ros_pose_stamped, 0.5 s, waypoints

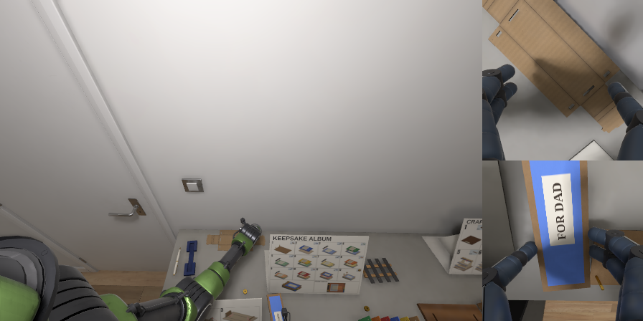R 222 -121 61, 17 3 -98, 30 -95 3, 58, tips 0 -38 145, 12 37 146, -12 37 146. L 570 92 59, 13 34 -93, 77 -63 -13, 110, tips 0 64 145, 12 -63 147, -12 -63 147. Base. Camera 113 16 1043, 72 15 -67, 20 -98 0
right_pose: {position: {x: 0.2222, y: -0.1214, z: 0.0613}, orientation: {x: 0.984, y: 0.152, z: 0.089, w: 0.001}}
right_gripper: {position: 0.0582}
right_thumb: {thumb_x: 0.0000, thumb_y: -0.0380, thumb_z: 0.1450}
right_index: {index_x: 0.0115, index_y: 0.0373, index_z: 0.1461}
right_middle: {middle_x: -0.0115, middle_y: 0.0373, middle_z: 0.1462}
left_pose: {position: {x: 0.5696, y: 0.0917, z: 0.0586}, orientation: {x: -0.893, y: -0.409, z: -0.134, w: 0.132}}
left_gripper: {position: 0.1096}
left_thumb: {thumb_x: 0.0000, thumb_y: 0.0639, thumb_z: 0.1454}
left_index: {index_x: 0.0115, index_y: -0.0627, index_z: 0.1468}
left_middle: {middle_x: -0.0115, middle_y: -0.0627, middle_z: 0.1468}
base: {forward: 0.0000, left: 0.0000, turn_left: 0.000}

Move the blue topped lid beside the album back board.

right_pose: {position: {x: 0.2190, y: -0.1201, z: 0.0200}, orientation: {x: 0.990, y: 0.106, z: 0.091, w: 0.005}}
right_gripper: {position: 0.0435}
right_thumb: {thumb_x: 0.0000, thumb_y: -0.0306, thumb_z: 0.1442}
right_index: {index_x: 0.0115, index_y: 0.0309, index_z: 0.1454}
right_middle: {middle_x: -0.0115, middle_y: 0.0309, middle_z: 0.1454}
left_pose: {position: {x: 0.5699, y: 0.0914, z: 0.0584}, orientation: {x: -0.893, y: -0.409, z: -0.134, w: 0.132}}
left_gripper: {position: 0.1097}
left_thumb: {thumb_x: 0.0000, thumb_y: 0.0642, thumb_z: 0.1461}
left_index: {index_x: 0.0115, index_y: -0.0631, index_z: 0.1468}
left_middle: {middle_x: -0.0115, middle_y: -0.0631, middle_z: 0.1468}
base: {forward: 0.0001, left: 0.0000, turn_left: 0.000}
